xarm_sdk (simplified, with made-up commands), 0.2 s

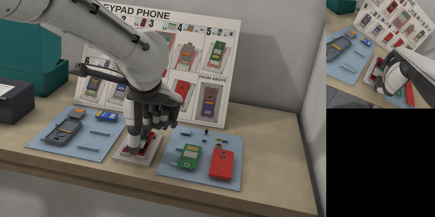R 568 -108 24, 0 -1 -100, 100 -8 0, 17, tips 24 39 155, 24 91 156, 9 63 92, -14 60 81, -31 59 74. Base. Camera -205 -249 486, 90 11 -42, 17 -98 10
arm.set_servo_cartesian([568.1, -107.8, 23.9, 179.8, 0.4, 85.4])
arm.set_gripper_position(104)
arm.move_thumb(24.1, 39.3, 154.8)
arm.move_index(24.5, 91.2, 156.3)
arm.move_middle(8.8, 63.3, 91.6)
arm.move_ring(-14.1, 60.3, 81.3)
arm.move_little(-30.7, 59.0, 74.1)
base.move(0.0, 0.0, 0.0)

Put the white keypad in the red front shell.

arm.set_servo_cartesian([566.8, -111.5, 18.4, 180.2, -0.1, 85.3])
arm.set_gripper_position(10)
arm.move_thumb(24.3, 42.2, 153.0)
arm.move_index(24.8, 87.7, 155.0)
arm.move_middle(8.8, 63.4, 91.6)
arm.move_ring(-14.3, 60.7, 80.9)
arm.move_little(-30.2, 58.9, 74.1)
base.move(-0.2, 0.0, 0.0)
